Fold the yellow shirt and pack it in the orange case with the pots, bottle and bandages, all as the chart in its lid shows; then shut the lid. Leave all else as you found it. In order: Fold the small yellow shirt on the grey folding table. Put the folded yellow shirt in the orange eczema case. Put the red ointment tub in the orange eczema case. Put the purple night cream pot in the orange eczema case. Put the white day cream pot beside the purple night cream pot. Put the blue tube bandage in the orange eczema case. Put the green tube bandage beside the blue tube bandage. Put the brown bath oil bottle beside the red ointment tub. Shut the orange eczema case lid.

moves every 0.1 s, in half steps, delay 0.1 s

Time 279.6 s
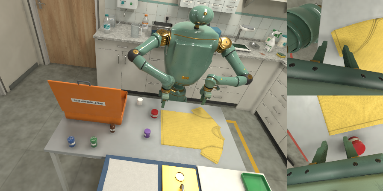C538 R560720508500600500495500400041e499639537 L642720525500600500495500400041e713664541

R514542493 L508544492
R518552491 L512554489
R516546493 L510546492
R510530498 L506530494
R506514500 L502514498
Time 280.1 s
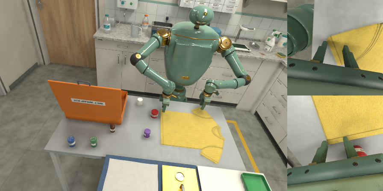C538 R563731506500600500495500400041e504645535 L645731523500600500495500400041e713669544

L500504500
hold
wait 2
R500502500 L500502502
R500504500
R500504502 L500504500
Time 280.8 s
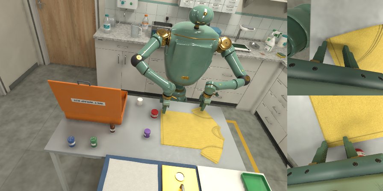C538 R564733506500600500495500400041e505647535 L645733523500600500495500400041e713670545

R500504502 L500504500
R500504502 L500504502
R500504500 L500504502
R500504500 L500504500
R500504500 L500504500
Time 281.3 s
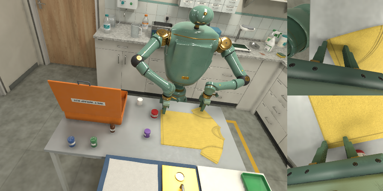C538 R564734506500600500495500400041e506647535 L645734523500600500495500400041e713670546

R500504500 L500504500
R500504500 L500504500
R500504500
R500504500
hold
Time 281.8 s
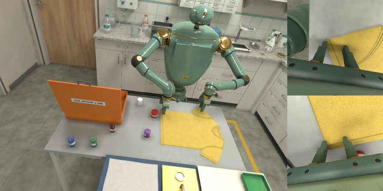C538 R564736506500600500495500400041e506648535 L645735523500600500495500400041e712670546

hold
R500500500
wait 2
R500502500
R500504500
R500504500
R500506500
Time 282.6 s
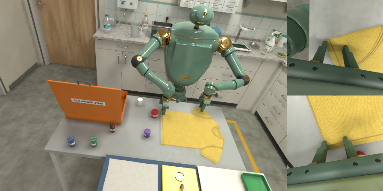C538 R564736506500600500495500400041e506649535 L645735523500600500495500400041e712670546

L500504500
R500504500
hold
hold
hold
R500504500500500500493 L500504500500500500493
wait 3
